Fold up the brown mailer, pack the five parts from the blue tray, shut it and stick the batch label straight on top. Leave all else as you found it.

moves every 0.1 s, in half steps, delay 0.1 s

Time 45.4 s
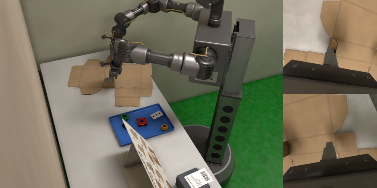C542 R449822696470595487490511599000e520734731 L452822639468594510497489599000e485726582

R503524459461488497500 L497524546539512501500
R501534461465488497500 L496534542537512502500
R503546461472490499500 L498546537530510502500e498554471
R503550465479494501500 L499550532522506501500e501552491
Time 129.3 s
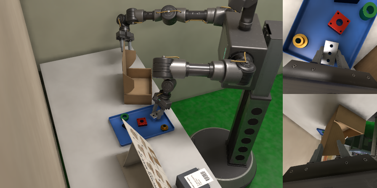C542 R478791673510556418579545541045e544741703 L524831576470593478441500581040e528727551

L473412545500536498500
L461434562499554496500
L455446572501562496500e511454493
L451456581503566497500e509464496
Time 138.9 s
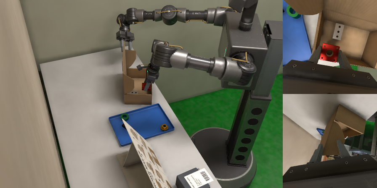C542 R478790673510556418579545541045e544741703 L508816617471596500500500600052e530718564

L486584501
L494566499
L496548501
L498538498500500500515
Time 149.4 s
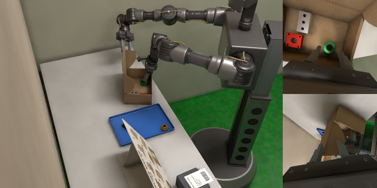C542 R478791673510556418579545541045e544741703 L508821650470595500500500600058e537733596

L511426405498500502500e473418408
L505462370498500502500e469438384
L501484358498500502500e472464375
L500496354500500502500e477478364
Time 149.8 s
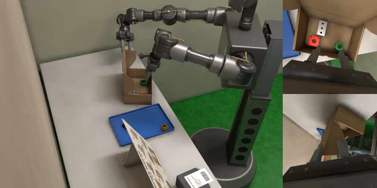C542 R478790673510556418579545541045e544741703 L510808633468595500500500600058e533718581

L498500355501500504511
L492502356499502504500
L486502359498506502500
L475508364498522502500
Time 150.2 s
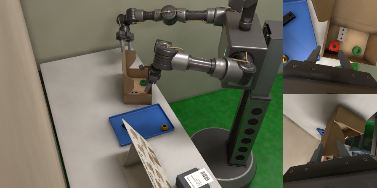C542 R478790673510556418579545541045e544741703 L509808606466594501501500600066e530715555

L466512368500538502500
L454516371500550502500e541522331
L449518374500554502500e554522340
L443518378500554502500e559524362
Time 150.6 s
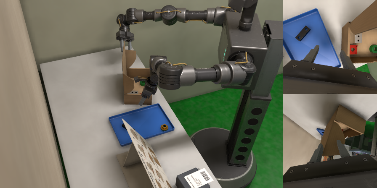C542 R478791673510556418579545541045e544741703 L502810581466594509526500597069e534717525

L442518380500554502500e561526380
L440516380503554503500e556526403
L441514386501552504500e547518428
L460510423501536504500e528508461
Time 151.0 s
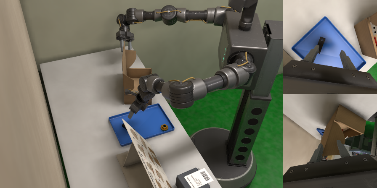C542 R478790673510556418579545541045e544741703 L491814558470593521557500582069e545722501

Le511504485
L497498497
hold
L502500502500500500500
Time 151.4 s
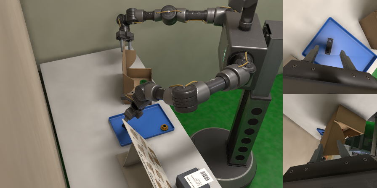C542 R478790673510556418579545541045e544741703 L487814551472593525566500575069e549723496

hold
L495520503500500500480
L484552512500502500500
L481578517
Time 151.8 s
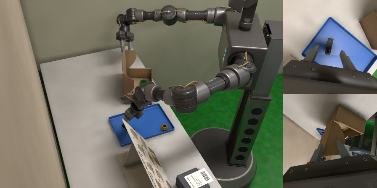C542 R478790673510556418579545541045e544741703 L487816551472593525567500575063e549724496

L485584514
L491572506
L498558502
L500538500500500500500
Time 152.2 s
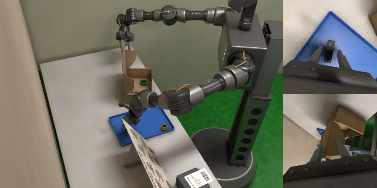C542 R478791673510556418579545541045e544741703 L484831553472593525567500574049e544733501

L502520500
hold
hold
L500500500500500500460
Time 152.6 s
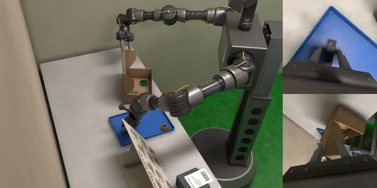C542 R478791673510556418579545541045e544741703 L484835553472593525567500574049e544736503

L500500500500500500460
L500500500500500500460
L500500500500500500470
hold
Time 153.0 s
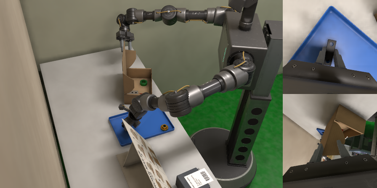C542 R478790673510556418579545541045e544741703 L484835553473593525567500574026e544736503

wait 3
L500460502
L506424507500498500500
L522398534500486500500e506434492
L547404561500470498500e498436509
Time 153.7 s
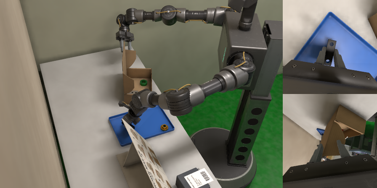C542 R478791673510556418579545541045e544741703 L485827554472593525567500575026e544733501

L564422590500454498500e480448537
L571440607500446498500e464456568
L572456619499444496500
L570464626497442497500
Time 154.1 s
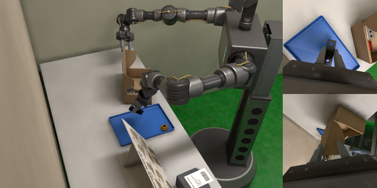C542 R478790673510556418579545541045e544741703 L496813571467593516542499591026e542722506

L559472632497442497500
L546478639498444498500e454470685
L527484644500460500500e470480685
L507490648500476502500
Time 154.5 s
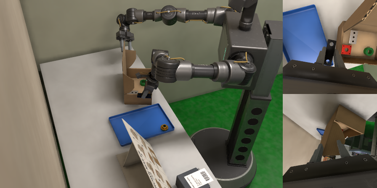C542 R478791673510556418579545541045e544741703 L506808595466594502507500600026e531717535

L486496647501492504500
L474500647501498504500
L468498647
L468498641501500504500
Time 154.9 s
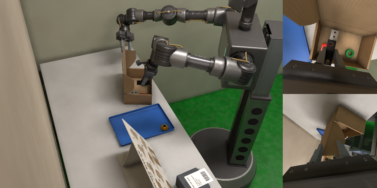C542 R478791673510556418579545541045e544741703 L503808623464593500500500600026e530717565

L481498595
L491498543
hold
hold
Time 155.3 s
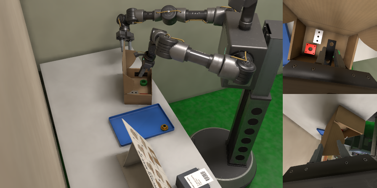C542 R478791674510556418579545541045e544741703 L500808639463593500500500600026e533720584

hold
hold
hold
L500498502
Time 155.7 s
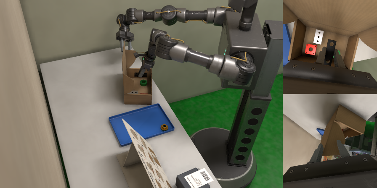C542 R478791673510556418579545541045e544741703 L500808639463593500500500600026e533720583

hold
hold
hold
hold
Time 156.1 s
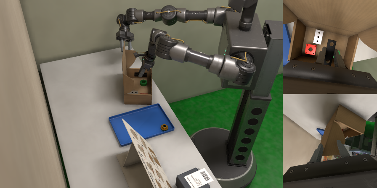C542 R478791673510556418579545541045e544741703 L500808639463593500500500600026e533720584

L475532499
L450564497
L438590498
L442592499500500502500e503566522
